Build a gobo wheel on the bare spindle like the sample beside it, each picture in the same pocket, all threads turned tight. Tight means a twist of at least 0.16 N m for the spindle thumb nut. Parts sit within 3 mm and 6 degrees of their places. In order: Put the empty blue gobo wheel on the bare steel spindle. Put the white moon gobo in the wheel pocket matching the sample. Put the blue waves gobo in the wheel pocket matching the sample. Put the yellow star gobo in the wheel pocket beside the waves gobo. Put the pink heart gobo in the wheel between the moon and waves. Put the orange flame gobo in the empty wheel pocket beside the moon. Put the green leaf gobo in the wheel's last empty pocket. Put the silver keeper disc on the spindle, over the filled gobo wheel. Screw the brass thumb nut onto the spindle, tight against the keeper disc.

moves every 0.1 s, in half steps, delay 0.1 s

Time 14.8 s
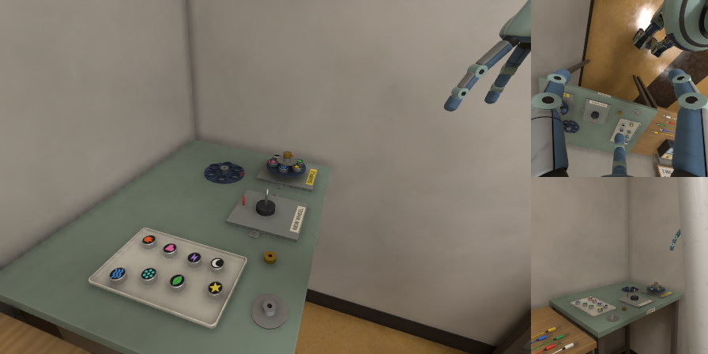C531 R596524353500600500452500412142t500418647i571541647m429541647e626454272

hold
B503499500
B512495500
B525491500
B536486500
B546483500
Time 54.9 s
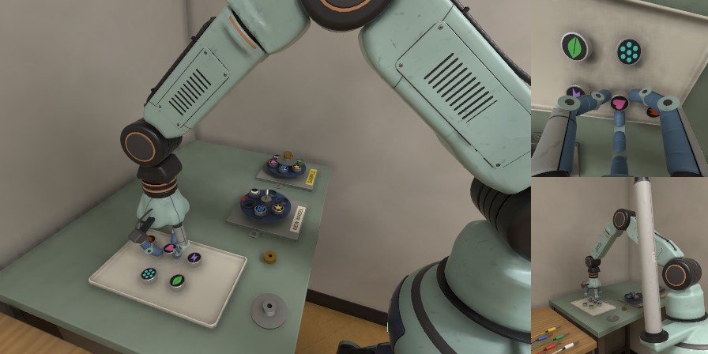C531 R457610353500600500421500562028t500478646i519511647m481511647e521490339

Ri496497500m504498500
Rt500501500i499499500m501499500
Rt500504498i494496497m506496497
R500498500500498500500t500509495i488493493m512493493
R503484503500492500500t500512494i485491491m515491491
R508466506500478500500m514492493
R526446523500444500500i486493493
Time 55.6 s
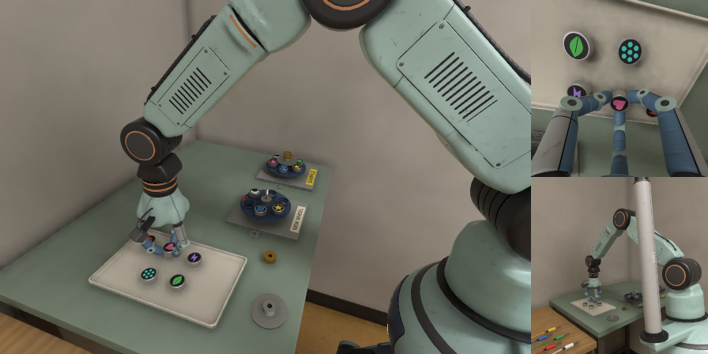C531 R457607354500600500418499558024t500480646i517510646m483510646e523488339

R542434540500410500500
R559452554501392499500m514492493
R572478565501388499500
R573494569500386497500
R574498570501386499500
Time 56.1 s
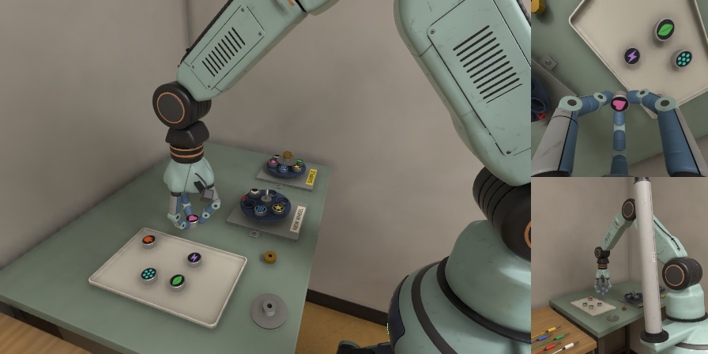C531 R472596366499600500403499474024t500481646i517510646m482510646e536477344

R574500568501386499500
R574502568501386499500
R572502565501386499500
R566504562501388499500
R550502546501402499500
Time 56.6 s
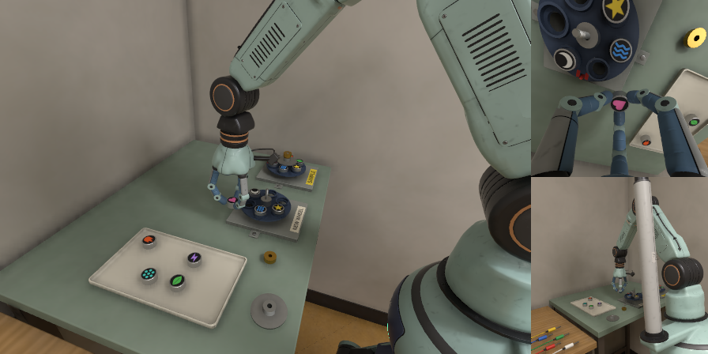C531 R491596385499600500476500403024t500481646i517510646m482510646e545473351

R531500529501424499500
R516502512501456499500
hold
R500504500
hold
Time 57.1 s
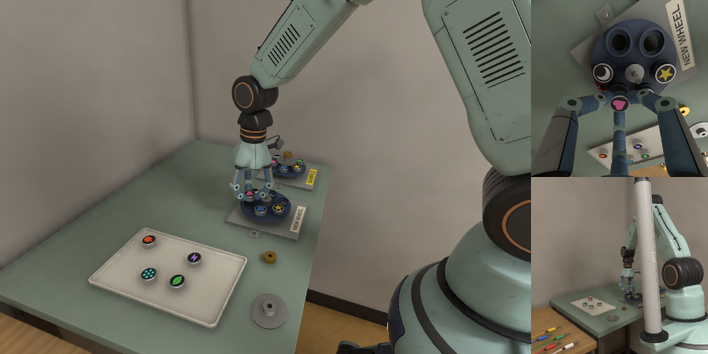C531 R498597390500600500521500402024t500481646i517510646m482510646e546473353

hold
hold
R499508501500498500500
R499516501500496500500
R500518503
R500516500
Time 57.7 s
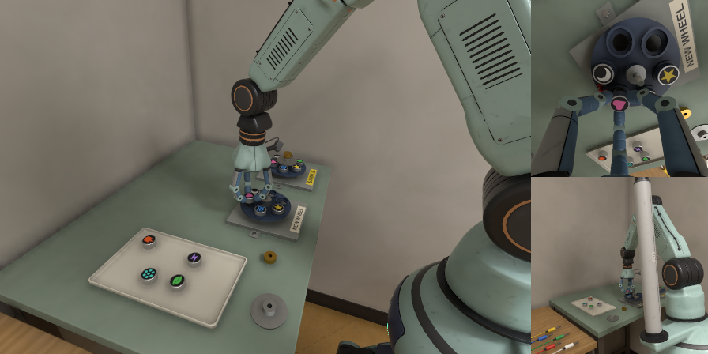C531 R497599390500600500523500403024t500481646i517510646m482510646e545474354

R500512500
R500510500
hold
hold
hold
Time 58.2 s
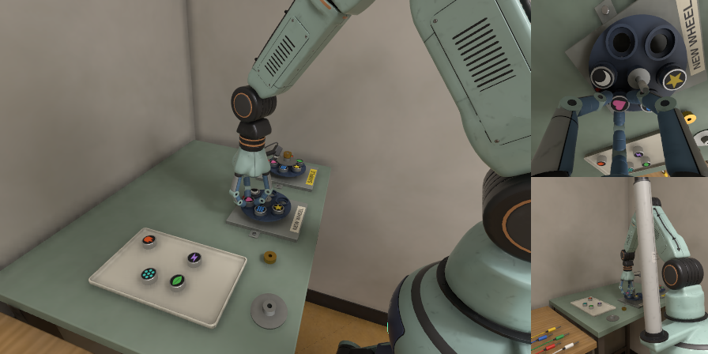C531 R497602390500600500523500403024t500481646i517510646m482510646e544475354

R500500500t500508497i490494496m511495495
Rt500503499i497498499m504498499
Rt500499500i501501500m499500500
R500498500t500497500i502502500m497501500
R496486498500504500500t500496500i503502500m497502500
